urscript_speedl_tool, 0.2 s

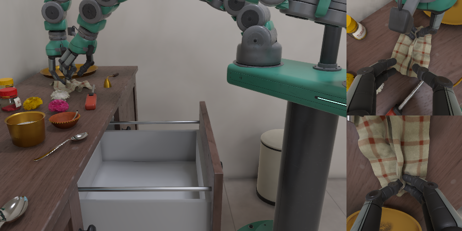R -408 284 1138, -1 100 0, -84 -1 -54, 0, tips 0 -10 146, 12 4 147, -12 3 147. L -337 236 1047, -46 86 24, 62 11 78, 32, tips 0 25 145, 12 -24 147, -12 -24 146. Camera 1102, -1 35 94, 100 1 0

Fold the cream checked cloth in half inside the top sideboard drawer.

speedl(in_tool([0.000, 0.012, 0.000, 0.00, 0.00, 0.00]), a=5) # right
rq_move(255) # right
set_thumb([0.000, 0.000, 0.000]) # right
set_index([0.000, 0.000, 0.000]) # right
set_middle([0.000, 0.000, 0.000]) # right
speedl(in_tool([0.000, 0.000, 0.000, 0.00, 0.00, 0.00]), a=5) # left
rq_move(190) # left
set_thumb([0.000, 0.000, 0.000]) # left
set_index([0.000, 0.000, 0.000]) # left
set_middle([0.000, 0.000, 0.000]) # left
